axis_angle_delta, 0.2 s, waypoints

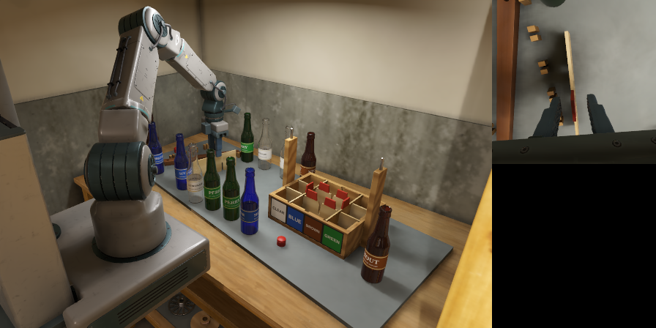R 563 266 949, -1 0 -100, -23 -97 0, 34. Base. Camera -243 -594 1477, 67 59 -44, 66 -75 0

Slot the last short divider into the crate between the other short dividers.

position: -0.1 0.0 -2.6; rotation: 0.53 -0.82 0.21 0.2
base: 0.0 0.0 0.0
